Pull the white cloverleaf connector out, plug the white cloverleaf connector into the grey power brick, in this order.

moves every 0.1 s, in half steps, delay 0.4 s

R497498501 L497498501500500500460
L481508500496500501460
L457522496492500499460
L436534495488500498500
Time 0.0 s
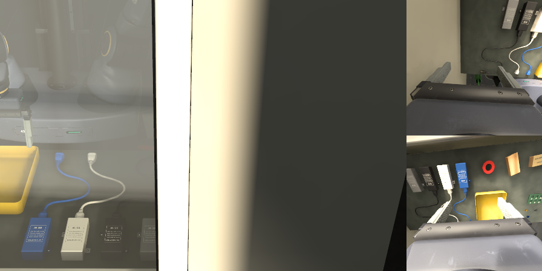C533 R395712558500600500400500497110e353636622 L518698592500600500400500498110e485628663

L420544493487500500460
L413550493487500500461
L410554492487500500500
L412552490485500499500
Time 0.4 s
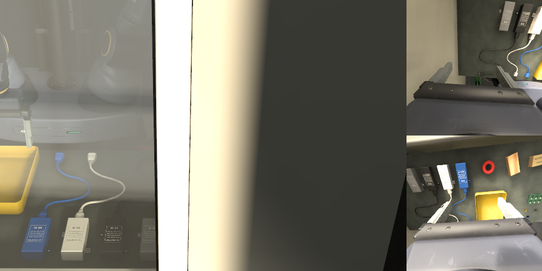C533 R395711558500600500400500497110e353636622 L510702591501600495400500497089e483627666

L410552490485500501500
L412552490487500502500
L410552490487500502500
L413552488487500500500
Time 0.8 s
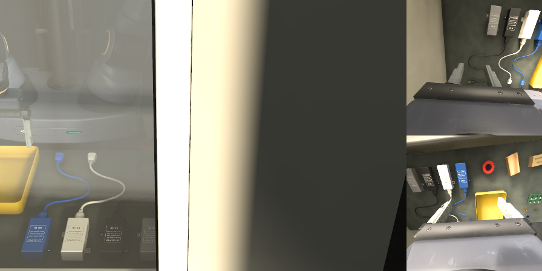C533 R395711558500600500400500497110e353636622 L494712589501599487400501497050e482627669

L411554488487500500500
L415554489487500500500
L415556489485500499500
L415558487485500501500
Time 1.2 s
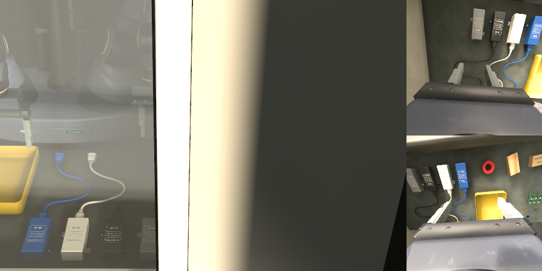C533 R395711558500600500400500497110e353636622 L475724587501597477400500497050e482627668

L416558485487500502500
L417560483487500500500
L419560482487500500500
L428560483485500501500e415520415
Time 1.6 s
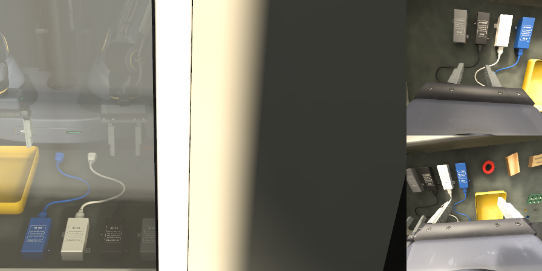C533 R395711558500600500400500497110e353636622 L455738583501594467400501497050e480628653

L439558481485498499500
L452554479487498500500
L470544477485500501500
L485530482489500502500
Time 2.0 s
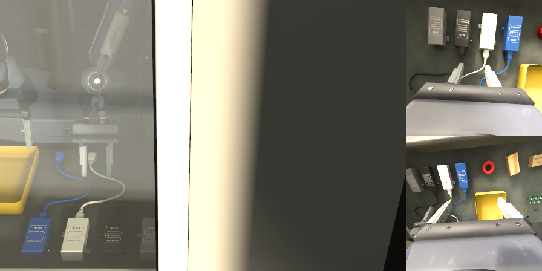C533 R395711558500600500400500497110e353636622 L440749580501592460400500498050e469630639

L493516489
L499506496
L501500498498500499500
L500498500
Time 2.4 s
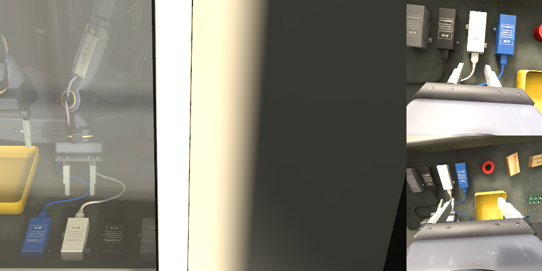C533 R395711558500600500400500497110e353636622 L431761575501587451400500498050e457637624

hold
hold
hold
hold
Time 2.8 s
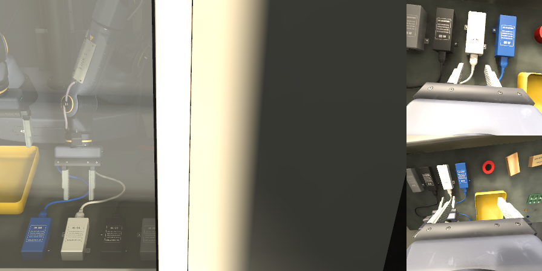C533 R395711558500600500400500497110e353636622 L431762574501587450400500497050e458640620

L501496503
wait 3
L499518491
L500536481
L502542477
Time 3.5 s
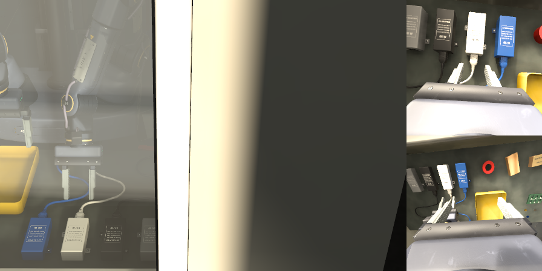C533 R395711558500600500400500497110e353636622 L431762574501587450400500497050e458639620

L502538482e496534465
L501530485
L501518490
L501508496
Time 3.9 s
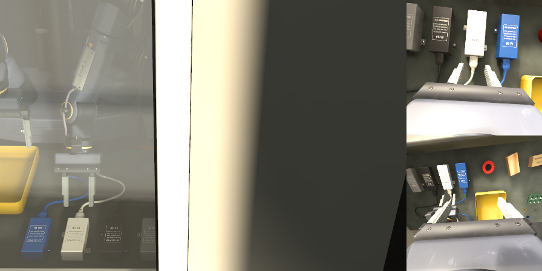C533 R395712558500600500400500497110e353636622 L431768571501587450400500497050e458645614

hold
hold
L499498502500500500460
L499500502500500500460
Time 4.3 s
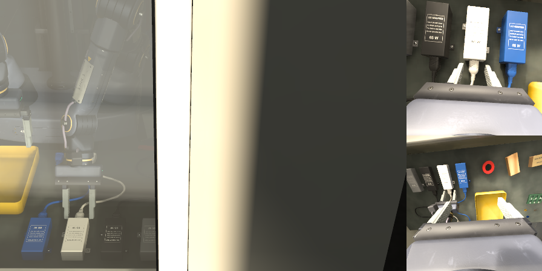C533 R395711558500600500400500497110e353636622 L432772568502587450400500497050e457649610

L500500500500500500460
L500498500500500500460
L499498502500500500466
hold
hold
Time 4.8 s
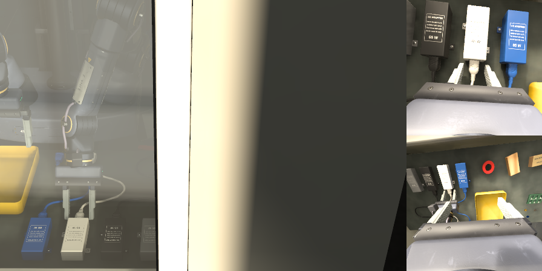C533 R395711558500600500400500497110e353636622 L431773568501587450400500497041e457649610

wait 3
L498498512
L498498523
L497498537
L497494550
L505474553
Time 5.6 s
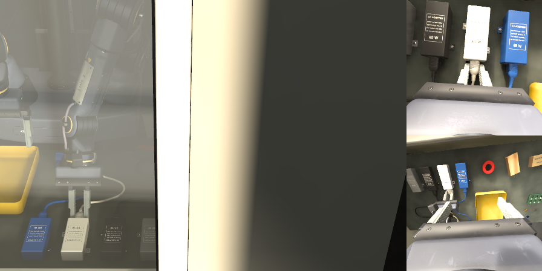C533 R395711558500600500400500497110e353636622 L432773568502587450400500497022e457649610

L517452531
L540442518e525444566
L563438514e538442579
R501500503 L581448511e552454575
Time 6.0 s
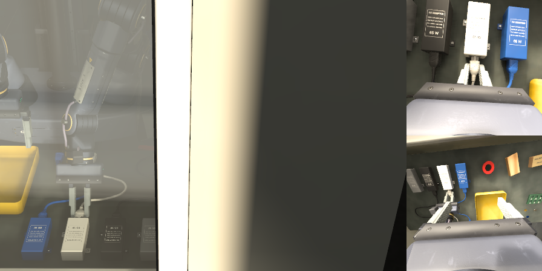C533 R395711558500600500400500497110e352636622 L431773573501586450400500497022e459649610

L592466509e556470564
L599486507e560490547
L599504507e566504530
L598524505e575522509
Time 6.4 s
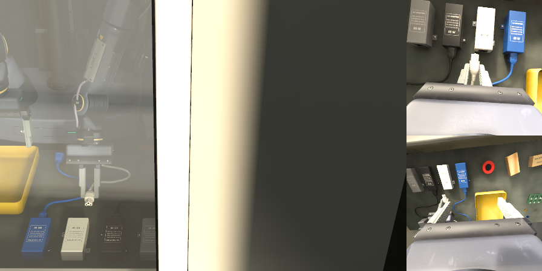C533 R395711558500600500400500497110e353636622 L441760578501587450400500497022e468636627

L588540503e585540498
R497498501 L566550498e587554488
R497498501 L548550496e577560485
L526542492e557552482
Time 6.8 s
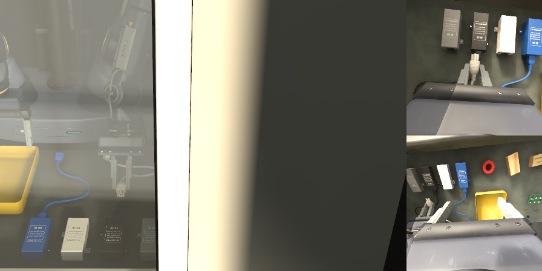C533 R395712558500600500400500497110e353636622 L460758579501587450400500497022e478635634

L512532489e539542484
L503518491500502500500e521526488
L500504494e510512497
L497498497e503504499
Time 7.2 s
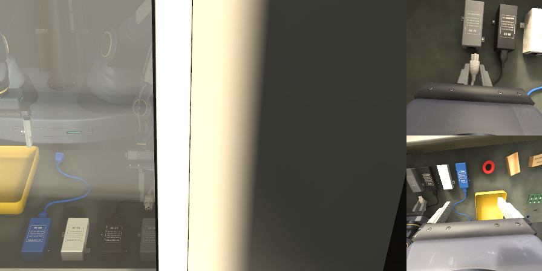C533 R395712558500600500400500497110e353636622 L475768579501587450400500497022e495645632

Le499502497
hold
hold
L499500496
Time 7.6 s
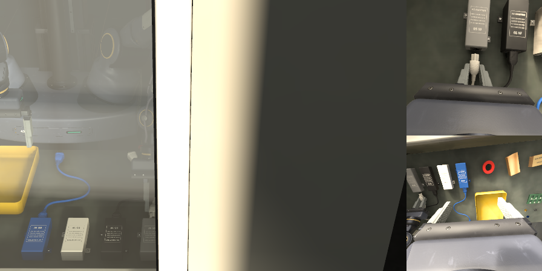C533 R395711558500600500400500497110e353636622 L477772576501587450400500498022e501651630

L500500489
L499500485e505508493
L498498487
L500498483498500499500
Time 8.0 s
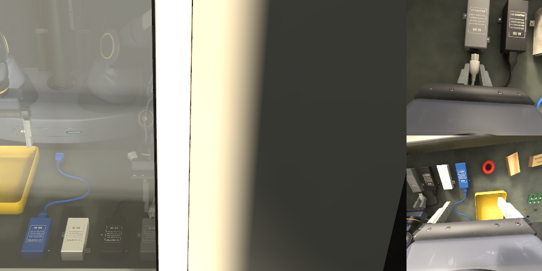C533 R395712558500600500400500497110e353636622 L476772576501587450400500498022e501651630

L498498480
hold
hold
L499496491
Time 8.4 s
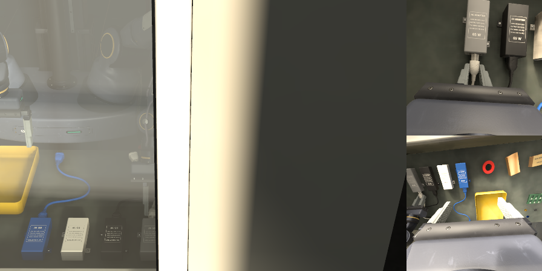C533 R395712558500600500400500497110e353636622 L476773573501587451400500498022e501653629

hold
hold
R499498502
L498496495
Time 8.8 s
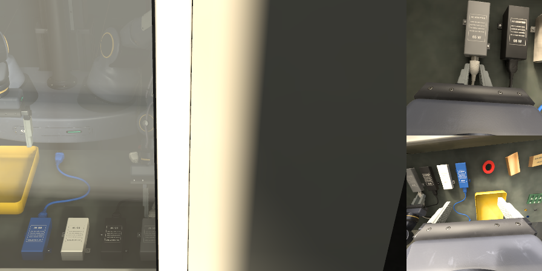C533 R395711558500600500400500497110e353636622 L477773572501587451400500498022e500653628

L498498487
L498496476
L498496470
L498498463
L500498464
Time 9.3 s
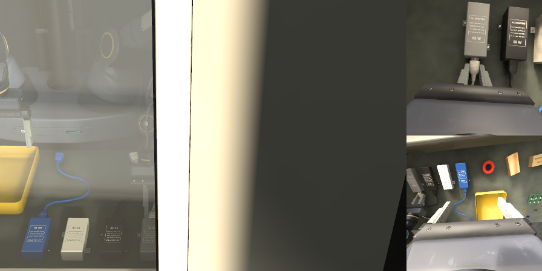C533 R395711558500600500400500497110e353636622 L477773571501587451400500498022e500653628

R498500499 L499496474
L499498485
L498498493
L497496501
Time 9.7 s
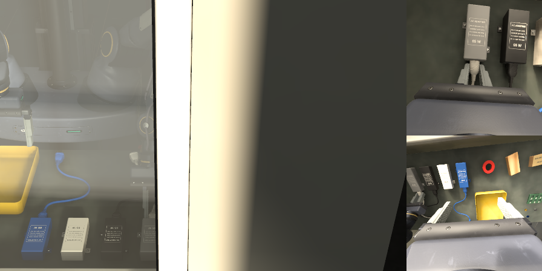C533 R395711558500600500400500497110e353636622 L477773569501588452400500498022e498652626

L498496506
R499498504
L496496505
hold
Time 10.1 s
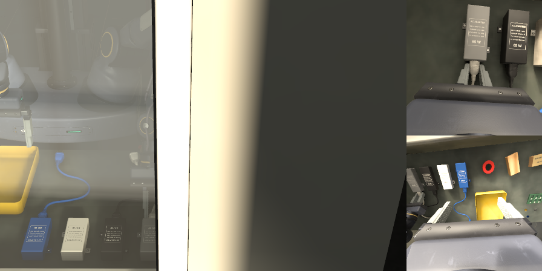C533 R395712558500600500400500498110e353636622 L477773569501587451400500498022e499653627

L497496508
hold
L498496506
hold
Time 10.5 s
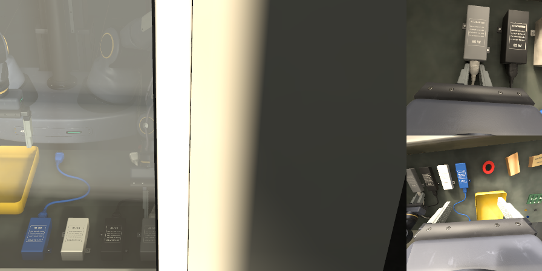C533 R395712558500600500400500497110e353636622 L477773569501587450400500498022e500653627

L498496506500500500528
hold
L497496508
hold
hold
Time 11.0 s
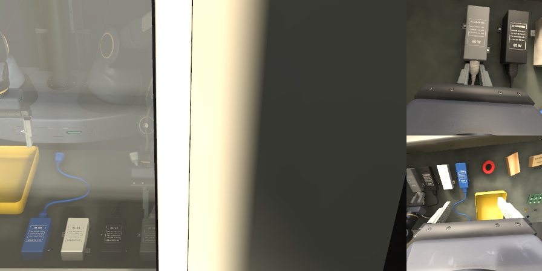C533 R395712558500600500400500497110e353636622 L477773569501587450400500498022e501653627

hold
L499494504
L498468516
L498440529
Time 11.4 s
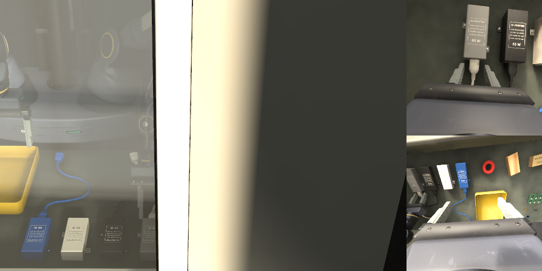C533 R395711558500600500400500497110e353636622 L476773570501587450400500498050e501653628

R499498504 L498418531e446422562
L496414528e426418565
L497424520
L498440512
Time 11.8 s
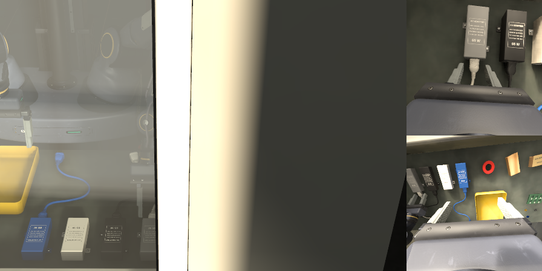C533 R395712558500600500400500497110e353636622 L476770571501587450400500498050e500650630

L499464504
L497484501
hold
hold
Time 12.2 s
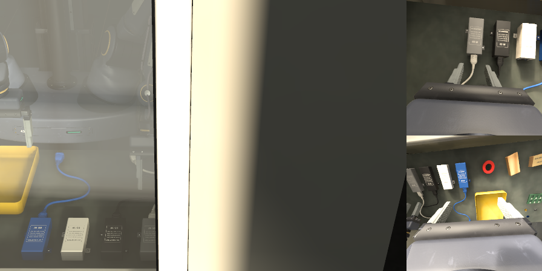C533 R395712558500600500400500497110e353636622 L476753577501587450400500498050e487634644

hold
hold
hold
L497500503
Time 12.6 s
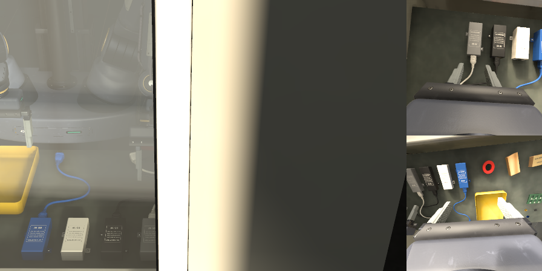C533 R395712558500600500400500497110e353636622 L476749577501587450400500498050e479630646

hold
hold
hold
hold
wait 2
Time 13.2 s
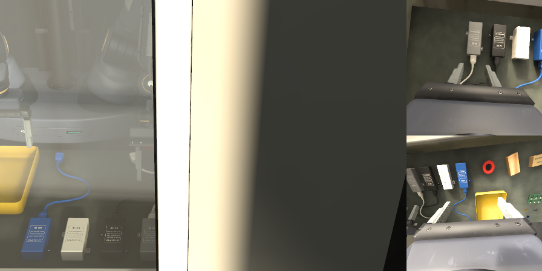C533 R395712558500600500400500497110e353636622 L476749578501587450400500498050e480630646

hold
hold
hold
hold
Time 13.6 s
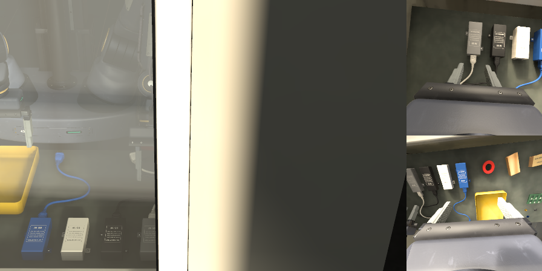C533 R395712558500600500400500497110e353636622 L476749578501587450400500498050e480630646

hold
hold
hold
hold
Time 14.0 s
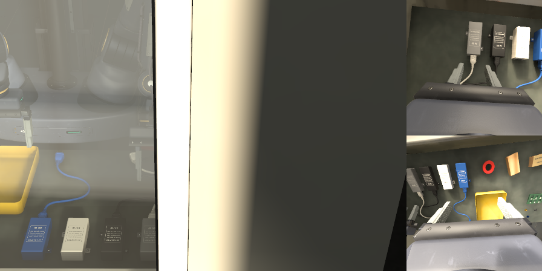C533 R395712558500600500400500497110e353636622 L476749578501587450400500498050e480630646

done
